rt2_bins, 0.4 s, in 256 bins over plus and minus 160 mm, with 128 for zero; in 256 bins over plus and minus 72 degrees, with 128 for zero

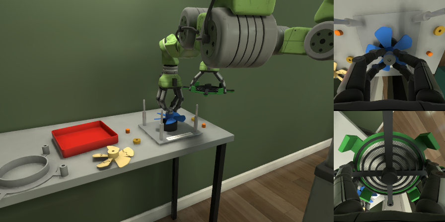R 556 -225 969, 0 0 -100, -76 -65 0, 126, tips 18 -80 142, 18 81 142, -18 82 142, -18 -81 141. L 528 22 925, 0 0 -100, -18 -98 0, 15, tips 18 15 147, 18 -15 146, -18 -15 147, -18 16 146. Base. Camera -171 519 1205, 78 -54 -32, -56 -83 2

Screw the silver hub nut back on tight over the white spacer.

0 128 128 128 128 128 128 0 128 128 128 128 128 128 128 128 128 128 128 128 128 128 128 128 128 163 255 128 123 128 128 131 128 128 133 128 128 127 128 128 128 128
